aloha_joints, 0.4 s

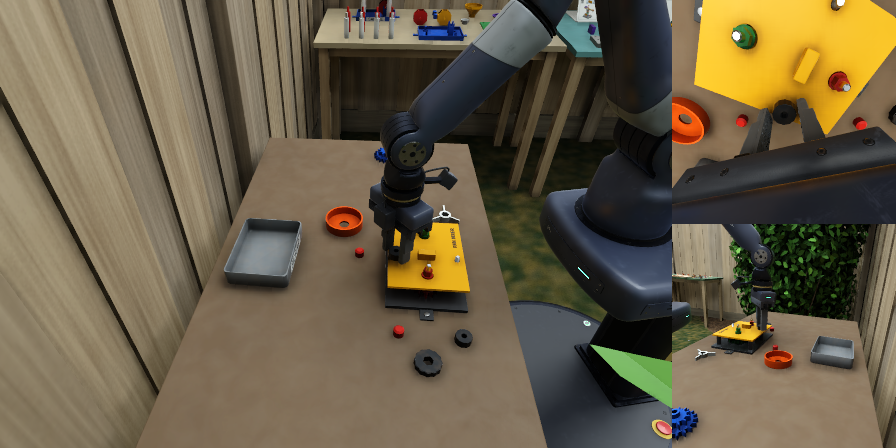R joints 1 42 95 0 43 -28, 487 -11 63, 0 0 -100, -45 89 0, 34. Torso joints 449. Base. Camera 671 557 617, -10 -76 -64, -99 14 -2
[0.026, 0.734, 1.663, 0.000, 0.745, -0.497, 0.31, 0.449, 0.000, 0.000, 0.000]

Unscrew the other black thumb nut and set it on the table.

[0.026, 0.735, 1.665, 0.001, 0.745, 0.349, 0.31, 0.449, 0.000, 0.000, 0.000]
